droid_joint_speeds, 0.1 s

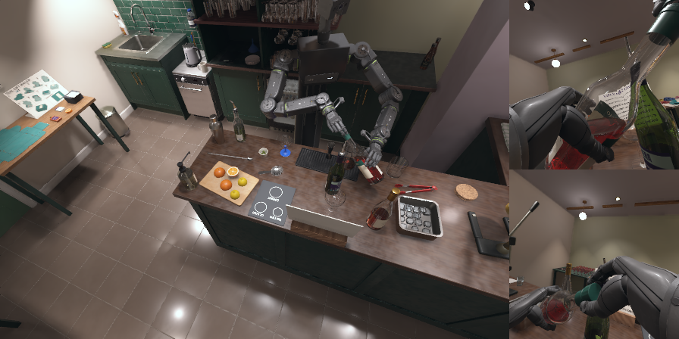R joints 61 25 -67 112 -3 -69 102, 594 32 316, 58 52 -62, 80 -27 53, 27, tips 13 17 105, 20 55 106, 5 58 105, -8 34 56, -18 33 50. L joints 47 35 -54 77 1 -1 81, 701 115 208, 53 -64 -56, -72 0 -69, 71, tips 10 4 104, 17 -83 106, 3 -74 107, -11 -75 103, -23 -79 90. Torso joints 924. Base. Camera 1430 -316 1141, -61 -8 -79, 0 99 -10

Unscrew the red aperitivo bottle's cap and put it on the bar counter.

[0.00, 0.00, 0.00, 0.00, 0.00, 0.00, 0.00, 0.86, 0.000, 0.010, -0.005, 0.000, 0.000, 0.000, 0.000, 0.000, 0.000, 0.000, 0.000, 0.000, 0.000, 0.000, 0.000, 0.00, 0.00, 0.00, 0.00, 0.00, 0.00, 0.00, 0.31, 0.000, 0.000, 0.000, 0.000, 0.000, 0.000, 0.000, 0.000, 0.000, 0.000, 0.000, 0.000, 0.000, 0.000, 0.000, 0.000, 0.000, 0.000, 0.00]
